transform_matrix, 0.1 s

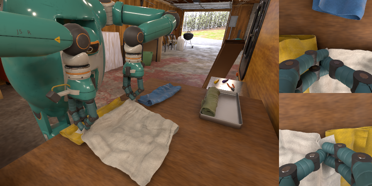R 304 -165 868, 0 -1 -100, -100 1 0, 0, tips 0 -6 145, 12 3 146, -12 4 146. L 309 78 866, 1 0 -100, 100 -1 1, 0, tips 0 2 143, 12 -3 147, -12 4 143. Base. Camera 624 -394 1138, -47 78 -41, 85 53 3
right matrix: -0.012 -1.000 0.003 0.304 -1.000 0.012 -0.006 -0.165 0.006 -0.004 -1.000 0.868; gripper: 0.000; thumb: 0.000 -0.006 0.145; index: 0.012 0.003 0.146; middle: -0.012 0.004 0.146
left matrix: 0.007 1.000 0.013 0.309 1.000 -0.007 -0.002 0.078 -0.002 0.013 -1.000 0.866; gripper: 0.000; thumb: 0.000 0.002 0.143; index: 0.012 -0.003 0.147; middle: -0.012 0.004 0.143
base: 0.000 0.000 0.000

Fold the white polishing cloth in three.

right matrix: -0.012 -1.000 -0.011 0.299 -1.000 0.012 -0.003 -0.165 0.003 0.011 -1.000 0.863; thumb: 0.000 0.023 0.127; index: 0.012 -0.018 0.133; middle: -0.012 -0.018 0.133
left matrix: 0.007 1.000 -0.005 0.303 1.000 -0.007 -0.004 0.079 -0.004 -0.005 -1.000 0.862; thumb: 0.000 -0.021 0.128; index: 0.012 0.019 0.133; middle: -0.012 0.017 0.134
